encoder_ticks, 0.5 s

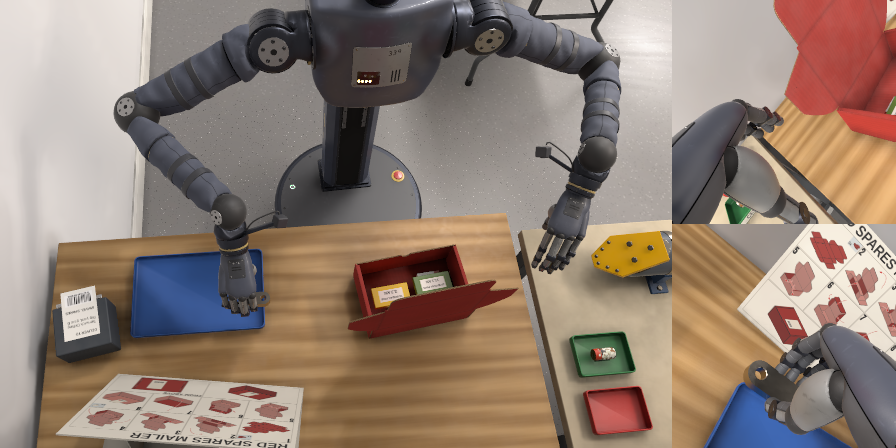R joints 24 69 -36 118 38 -57 49, 522 -331 122, 13 3 -99, 99 -2 13, 25, tips 15 26 124, 20 66 125, 4 65 125, -13 64 122, -27 63 109. L joints 7 67 -3 118 75 -52 -4, 504 313 203, 22 -14 -97, -83 49 -26, 96, tips 15 12 123, 21 -106 124, 4 -106 125, -13 -106 122, -28 -104 102. Torso joints 698. Base. Camera 923 -246 1383, -40 9 -91, 14 99 4
2326,2830,1640,3389,2479,1399,2605,25,15,26,124,20,66,125,4,65,125,-13,64,122,-27,63,109,2131,2816,2009,3390,2904,1457,2007,96,15,12,123,21,-106,124,4,-106,125,-13,-106,122,-28,-104,102,698,0,0,2048

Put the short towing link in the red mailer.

2405,2605,1564,3450,2308,1194,2660,10,14,48,118,20,54,122,4,61,124,-12,59,120,-27,63,109,2129,2816,2010,3390,2905,1458,2006,96,15,12,123,21,-106,124,4,-106,125,-13,-106,122,-28,-104,103,699,0,0,2048
